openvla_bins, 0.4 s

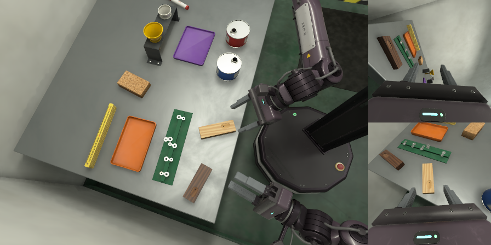R 173 -15 724, -61 38 69, -22 -92 32, 72. L 135 154 590, -86 -46 24, 7 -56 -82, 56. Camera 764, -9 -32 -94

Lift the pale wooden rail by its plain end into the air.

130 135 140 127 132 130 167 115 127 153 175 140 90 129
